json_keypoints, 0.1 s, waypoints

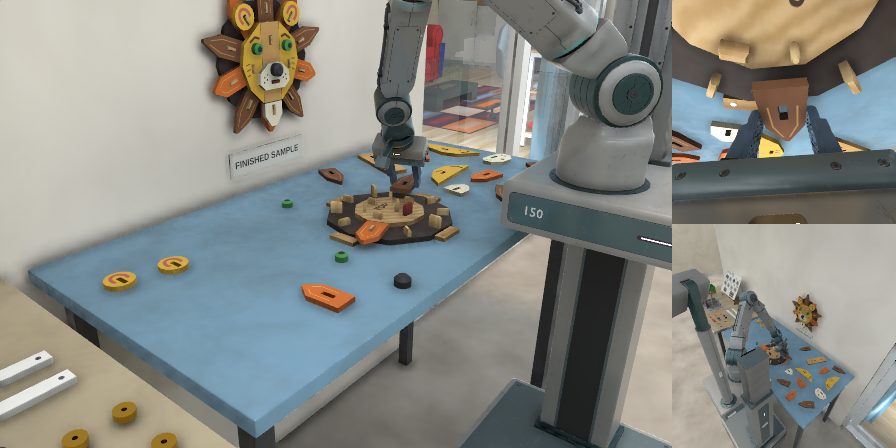R 46 -412 870, -48 -14 -87, 29 -96 0, 45. Base. Camera 1118 275 1302, -71 -59 -39, -64 77 -1
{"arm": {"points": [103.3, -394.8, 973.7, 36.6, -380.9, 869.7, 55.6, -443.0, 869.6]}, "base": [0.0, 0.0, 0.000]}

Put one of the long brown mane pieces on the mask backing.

{"arm": {"points": [104.5, -393.7, 968.4, 38.4, -384.9, 864.9, 54.5, -437.5, 864.8]}}
